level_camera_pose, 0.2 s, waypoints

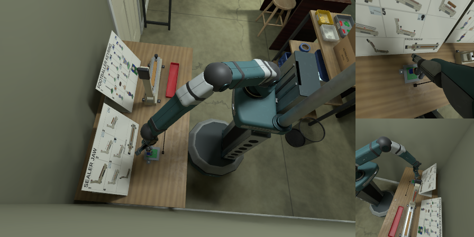R -53 1012 240, 36 80 -48, -49 60 63, 0, tips 64 96 80, 23 81 105, 5 84 111. Base. Camera 1987, 7 91 40, 100 -7 0
R487753310536580452451560563000t500500500i500500500m500500500 B500500500

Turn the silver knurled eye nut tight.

R481754308509580441488560579000i499500500m503504501
